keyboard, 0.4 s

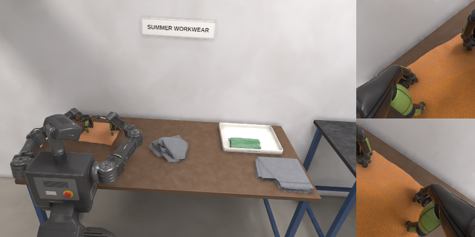R -432 1136 1641, -9 100 3, 9 -2 100, 51, tips 15 11 124, 21 74 125, 4 80 125, -12 76 121, -28 78 109. L -621 1137 1664, 10 99 1, -13 2 -99, 52, tips 15 -12 123, 21 -79 125, 4 -80 124, -13 -76 121, -28 -78 109. Base. Camera 1154, 2 52 85, 100 -5 0

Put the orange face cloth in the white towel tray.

R> a1 r2 i2 z8 thumb 0 3 0 index 0 -1 0 middle 0 2 0 ring 0 -2 0 little 0 -2 0 L> r3 i1 x14 thumb 1 -21 0 index 0 8 0 middle 0 8 0 ring 0 3 0 little 0 2 0
